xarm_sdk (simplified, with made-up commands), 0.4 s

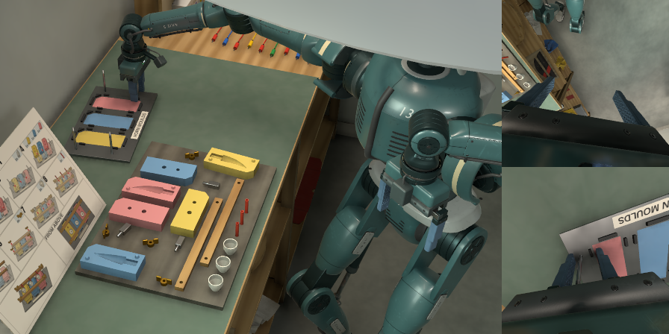R 329 -731 27, 0 0 -100, 78 63 0, 40. L 323 263 345, 0 0 -100, 0 100 0, 110. Base. Camera 1149 871 1336, -46 -59 -66, -81 58 4
right.set_servo_cartesian([328.7, -730.9, 27.1, -179.9, 0.0, 129.0])
right.set_gripper_position(306)
left.set_servo_cartesian([323.3, 262.7, 345.0, 180.0, 0.0, 180.0])
left.set_gripper_position(850)
base.move(0.0, 0.0, 0.0)

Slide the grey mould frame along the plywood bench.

right.set_servo_cartesian([328.7, -730.9, 23.1, -179.9, 0.1, 129.0])
left.set_servo_cartesian([323.3, 262.8, 345.0, 180.0, 0.0, 180.0])
